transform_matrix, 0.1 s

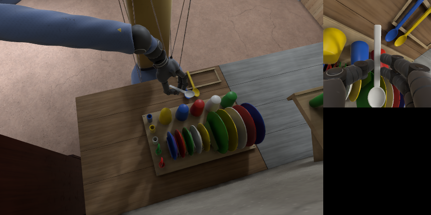R 610 -88 160, 33 37 -87, -46 86 20, 8, tips 0 -16 176, 15 14 178, -15 16 178. Base. Camera 983 -315 927, -37 14 -92, 33 94 1
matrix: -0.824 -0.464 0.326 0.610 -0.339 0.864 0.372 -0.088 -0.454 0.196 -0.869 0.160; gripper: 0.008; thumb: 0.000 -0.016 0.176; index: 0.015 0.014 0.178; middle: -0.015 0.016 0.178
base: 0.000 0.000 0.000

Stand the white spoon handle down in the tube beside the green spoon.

matrix: -0.725 -0.574 0.380 0.626 -0.385 0.796 0.466 -0.120 -0.570 0.192 -0.799 0.165; gripper: 0.000; thumb: 0.000 -0.007 0.173; index: 0.015 0.007 0.175; middle: -0.015 0.009 0.176
